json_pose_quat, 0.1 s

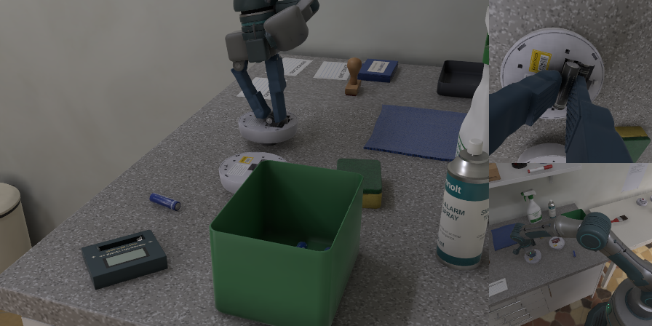R 718 -43 55, 8 -21 -98, 74 -64 19, 12. Camera 306 -896 443, 34 82 -45, 92 -39 -3
{"arm": {"position": [0.718, -0.043, 0.055], "rotation": [0.111, 0.906, 0.409, -0.008], "gripper": 0.012}}

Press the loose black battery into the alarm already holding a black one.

{"arm": {"gripper": 0.027}}
